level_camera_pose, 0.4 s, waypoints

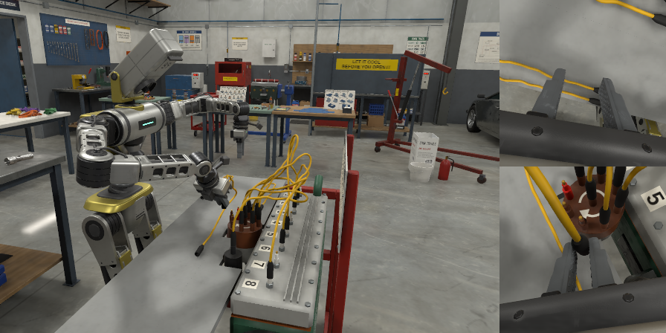R -83 461 1122, 29 79 54, 88 0 -48, 16. L -35 414 1588, 0 100 0, -16 0 -99, 41. Base. Camera 610, 0 28 96, 100 -2 0
R479615531529579554588500452016 L491603647500600500484500401041 B500500500

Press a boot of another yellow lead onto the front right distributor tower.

R485624542532576556587500451000 B499500500
